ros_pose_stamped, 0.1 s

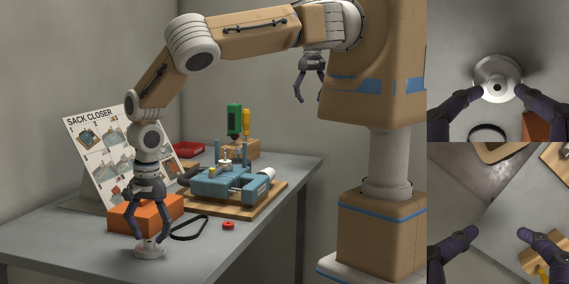R 430 -216 248, 0 0 -100, 48 88 0, 47, tips 0 -32 146, 0 32 147. L 267 572 25, 0 0 -100, 91 41 0, 37, tips 0 28 145, 0 -25 146. Base. Camera -680 1214 512, 73 -65 -23, -66 -75 0
right_pose: {position: {x: 0.4304, y: -0.2155, z: 0.2479}, orientation: {x: -0.250, y: -0.968, z: 0.000, w: 0.000}}
right_gripper: {position: 0.0471}
right_thumb: {thumb_x: 0.0000, thumb_y: -0.0320, thumb_z: 0.1461}
right_index: {index_x: 0.0000, index_y: 0.0316, index_z: 0.1467}
left_pose: {position: {x: 0.2670, y: 0.5720, z: 0.0251}, orientation: {x: -0.543, y: -0.839, z: 0.001, w: 0.001}}
left_gripper: {position: 0.0369}
left_thumb: {thumb_x: 0.0000, thumb_y: 0.0281, thumb_z: 0.1451}
left_index: {index_x: 0.0000, index_y: -0.0253, index_z: 0.1456}
base: {forward: 0.0000, left: 0.0000, turn_left: 0.000}

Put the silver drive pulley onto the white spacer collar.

right_pose: {position: {x: 0.4301, y: -0.2157, z: 0.2477}, orientation: {x: -0.249, y: -0.968, z: 0.000, w: 0.000}}
right_gripper: {position: 0.0473}
right_thumb: {thumb_x: 0.0000, thumb_y: -0.0324, thumb_z: 0.1461}
right_index: {index_x: 0.0000, index_y: 0.0320, index_z: 0.1468}
left_pose: {position: {x: 0.2670, y: 0.5721, z: 0.0154}, orientation: {x: -0.543, y: -0.839, z: -0.001, w: -0.001}}
left_gripper: {position: 0.0415}
left_thumb: {thumb_x: 0.0000, thumb_y: 0.0299, thumb_z: 0.1462}
left_index: {index_x: 0.0000, index_y: -0.0293, index_z: 0.1466}
